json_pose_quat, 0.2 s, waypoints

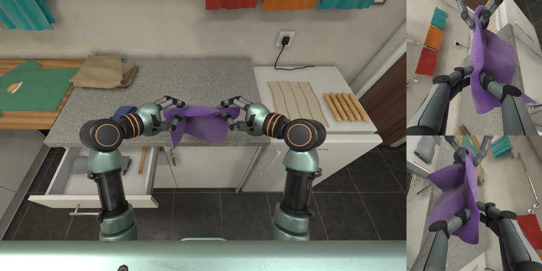R 497 -67 408, 64 67 -38, 52 0 85, 4, tips 0 -11 145, 12 10 148, -12 11 147. L 498 69 409, 65 -64 -40, -52 0 -86, 5, tips 0 13 145, 12 -8 148, -12 -11 147. Base. Head 0 56. Camera 124 0 829, 56 0 -83, 0 -100 0
{"right": {"position": [0.497, -0.067, 0.408], "rotation": [0.103, 0.453, 0.698, 0.545], "gripper": 0.004, "thumb": [0.000, -0.011, 0.145], "index": [0.012, 0.010, 0.148], "middle": [-0.012, 0.011, 0.147]}, "left": {"position": [0.498, 0.069, 0.409], "rotation": [0.116, -0.459, 0.699, -0.536], "gripper": 0.005, "thumb": [0.000, 0.013, 0.145], "index": [0.012, -0.008, 0.148], "middle": [-0.012, -0.011, 0.147]}, "base": [0.000, 0.000, 0.000], "head": [0.000, 0.980]}

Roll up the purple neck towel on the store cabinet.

{"right": {"position": [0.489, -0.067, 0.371], "rotation": [0.079, 0.476, 0.702, 0.524], "gripper": 0.000, "thumb": [0.000, 0.001, 0.141], "index": [0.012, -0.002, 0.143], "middle": [-0.012, 0.001, 0.143]}, "left": {"position": [0.490, 0.070, 0.372], "rotation": [0.094, -0.484, 0.702, -0.514], "gripper": 0.000, "thumb": [0.000, 0.002, 0.141], "index": [0.012, 0.004, 0.143], "middle": [-0.012, -0.002, 0.144]}}
